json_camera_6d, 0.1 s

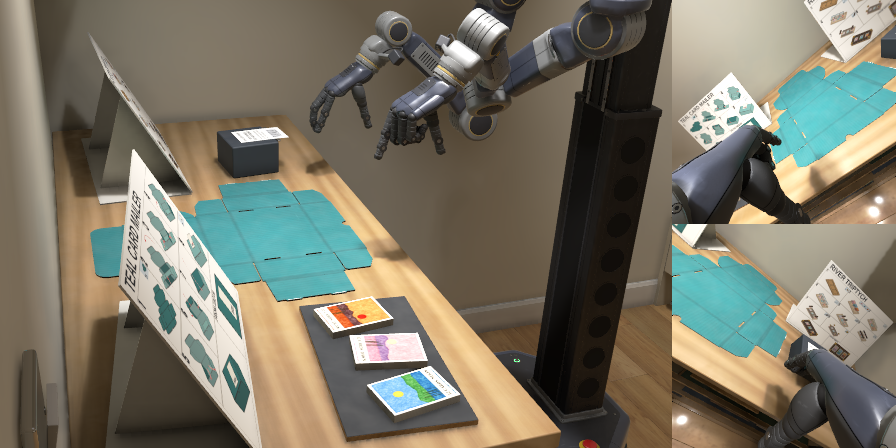R 15 -219 1839, -2 90 43, -96 10 -27, 96, tips 15 -12 123, 21 106 124, 4 106 125, -13 107 122, -28 104 102. L 132 -130 1475, -2 90 43, 96 -10 27, 72, tips 15 12 123, 15 -105 124, 6 -44 75, -10 -39 71, -22 -39 63. Base. Camera 1544, 3 -90 -43
{"right": {"position": [0.015, -0.219, 1.839], "rotation": [0.284, 0.414, -0.865, -0.958, 0.100, -0.267], "gripper": 0.096, "thumb": [0.015, -0.012, 0.123], "index": [0.021, 0.106, 0.124], "middle": [0.004, 0.106, 0.125], "ring": [-0.013, 0.107, 0.122], "little": [-0.028, 0.104, 0.102]}, "left": {"position": [0.132, -0.130, 1.475], "rotation": [-0.285, -0.414, 0.864, 0.958, -0.101, 0.267], "gripper": 0.072, "thumb": [0.015, 0.012, 0.123], "index": [0.015, -0.105, 0.124], "middle": [0.006, -0.044, 0.075], "ring": [-0.010, -0.039, 0.071], "little": [-0.022, -0.039, 0.063]}, "base": [0.000, 0.000, 0.000]}

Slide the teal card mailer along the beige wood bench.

{"right": {"position": [0.015, -0.219, 1.839], "rotation": [0.284, 0.415, -0.865, -0.958, 0.099, -0.267], "gripper": 0.096, "thumb": [0.015, -0.012, 0.123], "index": [0.021, 0.106, 0.124], "middle": [0.004, 0.103, 0.125], "ring": [-0.013, 0.107, 0.122], "little": [-0.028, 0.104, 0.102]}, "left": {"position": [0.132, -0.130, 1.475], "rotation": [-0.284, -0.415, 0.864, 0.958, -0.100, 0.267], "gripper": 0.072, "thumb": [0.015, 0.012, 0.123], "index": [0.016, -0.106, 0.124], "middle": [0.006, -0.044, 0.075], "ring": [-0.010, -0.040, 0.067], "little": [-0.021, -0.039, 0.059]}, "base": [0.000, 0.000, 0.000]}
